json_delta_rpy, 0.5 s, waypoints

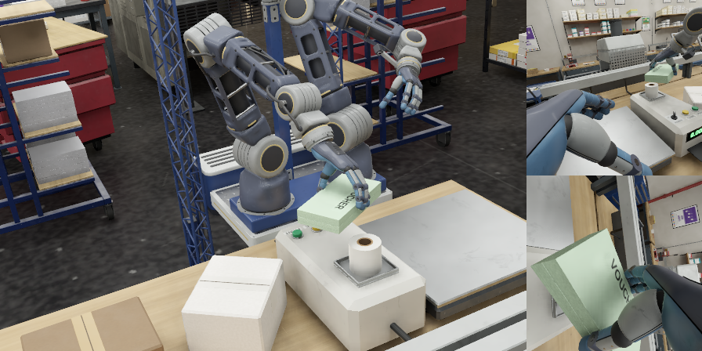R 688 -177 1126, 22 -28 -93, 85 52 4, 81, tips 12 -5 104, 18 95 100, 3 92 104, -10 93 101. L 412 150 1167, 15 -71 -69, -97 1 -23, 81, tips 13 10 103, 18 -89 104, 3 -90 105, -11 -90 102. Camera 1673 -738 1738, -83 34 -43, 42 90 -10

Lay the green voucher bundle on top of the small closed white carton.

{"right": {"position": {"x": -25.9, "y": -102.7, "z": -25.0}, "rotation": {"roll": 0.3, "pitch": 0.2, "yaw": 9.9}, "grip": 0.89, "thumb": {"thumb_x": -5.0, "thumb_y": 34.0, "thumb_z": -2.0}, "index": {"index_x": 1.0, "index_y": -27.0, "index_z": 6.0}, "middle": {"middle_x": 0.2, "middle_y": -22.0, "middle_z": 1.0}, "ring": {"ring_x": 0.8, "ring_y": -14.5, "ring_z": 3.5}}, "left": {"position": {"x": 0.0, "y": -0.2, "z": 0.1}}}
